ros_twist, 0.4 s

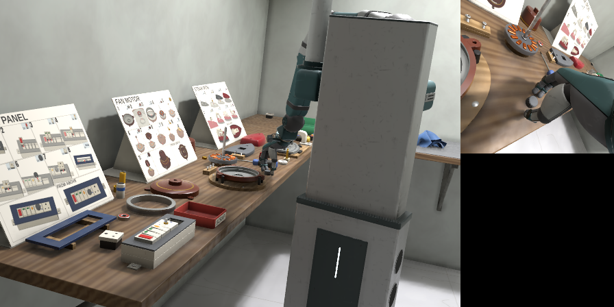R 370 486 20, 0 0 -100, 56 83 0, 40, tips 15 19 124, 24 74 125, 6 74 125. Base. Camera -1380 -383 504, 84 50 -22, 53 -84 10

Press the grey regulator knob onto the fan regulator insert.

twist: {linear: {x: 0.000, y: 0.000, z: -0.001}, angular: {x: 0.00, y: 0.00, z: 0.00}}
gripper: {position: 0.031}
thumb: {thumb_x: 0.000, thumb_y: 0.013, thumb_z: 0.000}
index: {index_x: 0.000, index_y: -0.012, index_z: 0.000}
middle: {middle_x: 0.000, middle_y: -0.010, middle_z: -0.001}
cmd_vel: {linear: {x: 0.000, y: 0.000}, angular: {z: 0.000}}
